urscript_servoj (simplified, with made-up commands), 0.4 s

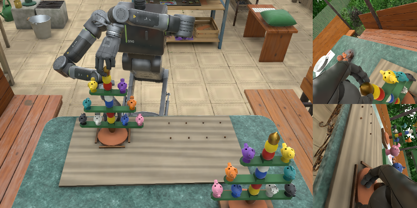R joints 49 33 -58 110 35 -60 -16, 508 -63 46, 49 -15 -86, 33 94 2, 40, tips 14 19 124, 23 74 125, 6 75 125, -10 40 66, -21 39 60. L joints 118 9 -86 66 83 -81 45, 579 -33 384, -1 1 -100, -97 25 1, 24, tips 16 -29 124, 24 -67 125, 6 -68 125, -10 -40 63, -21 -39 57. Torso joints 249. Base. Camera 1520 297 999, -77 -10 -63, -14 99 2
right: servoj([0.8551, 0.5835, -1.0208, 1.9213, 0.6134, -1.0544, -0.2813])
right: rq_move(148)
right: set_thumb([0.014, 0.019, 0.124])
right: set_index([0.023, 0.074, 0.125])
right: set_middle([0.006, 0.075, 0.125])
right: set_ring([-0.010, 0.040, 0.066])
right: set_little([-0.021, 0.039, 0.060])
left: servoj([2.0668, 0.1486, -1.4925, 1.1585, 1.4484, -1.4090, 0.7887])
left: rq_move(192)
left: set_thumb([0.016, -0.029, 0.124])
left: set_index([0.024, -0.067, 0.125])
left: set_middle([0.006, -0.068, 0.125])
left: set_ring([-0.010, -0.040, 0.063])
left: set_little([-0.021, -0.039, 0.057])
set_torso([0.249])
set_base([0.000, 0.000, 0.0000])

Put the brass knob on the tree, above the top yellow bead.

right: servoj([0.8559, 0.5766, -1.0273, 1.8968, 0.6156, -1.0567, -0.2864])
right: rq_move(129)
right: set_index([0.024, 0.074, 0.125])
right: set_middle([0.007, 0.089, 0.129])
right: set_little([-0.021, 0.040, 0.059])
left: servoj([1.9378, 0.1449, -1.2841, 0.9117, 1.7655, -1.3848, -0.2443])
left: rq_move(232)
left: set_thumb([0.016, -0.049, 0.118])
left: set_index([0.022, -0.060, 0.123])
left: set_middle([0.006, -0.058, 0.122])
left: set_ring([-0.010, -0.040, 0.058])
left: set_little([-0.020, -0.039, 0.054])
set_base([0.000, 0.000, 0.0001])
